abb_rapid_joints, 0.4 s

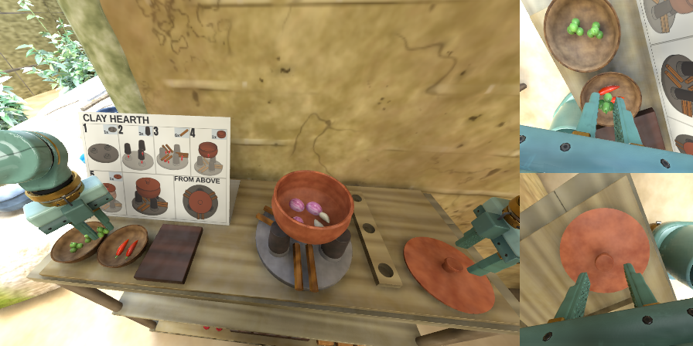R joints 119 87 -109 121 -124 106 -74, 398 -413 903, 1 1 -100, -96 27 -1, 48. L joints 125 85 -114 124 124 -106 128, 393 393 904, -1 1 -100, 82 -57 -1, 20. Torso joints 239. Base. Head 5 41. Camera 193 7 1281, 75 6 -66, 8 -100 0
T_ROB_R: MoveAbsJ [119.3,87.0,-108.6,121.2,-123.7,106.0,-74.1], vmax, fine, tool0;
T_ROB_R: g_MoveTo 47.7;
T_ROB_L: MoveAbsJ [124.6,84.6,-114.3,124.2,124.0,-106.2,128.0], vmax, fine, tool0;
T_ROB_L: g_MoveTo 20.3;
Set_torso [239.0];
Set_base [0.0,0.0,0.0];
Set_head [4.7,41.3];

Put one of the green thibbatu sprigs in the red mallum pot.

T_ROB_R: MoveAbsJ [119.1,86.9,-108.7,121.1,-123.6,105.6,-74.0], vmax, fine, tool0;
T_ROB_L: MoveAbsJ [128.4,64.0,-113.7,128.1,130.1,-100.5,140.6], vmax, fine, tool0;
T_ROB_L: g_MoveTo 15.9;
Set_torso [240.3];
